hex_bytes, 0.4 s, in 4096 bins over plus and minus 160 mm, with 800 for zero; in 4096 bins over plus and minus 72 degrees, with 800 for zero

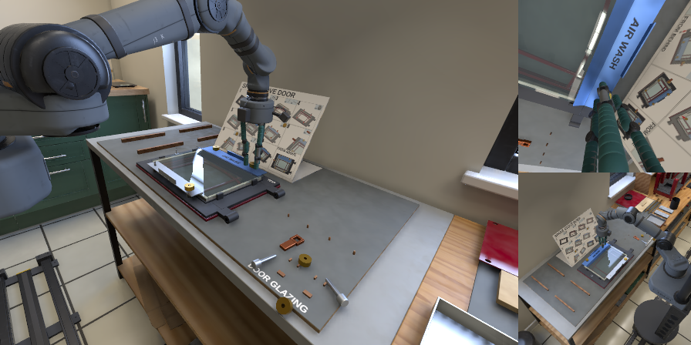R 4 319 755, 0 100 0, -41 0 91, 32. Base. Camera 385, 3 43 90, 100 -7 0

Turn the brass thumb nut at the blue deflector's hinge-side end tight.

80A806800803801C85DDF800800800
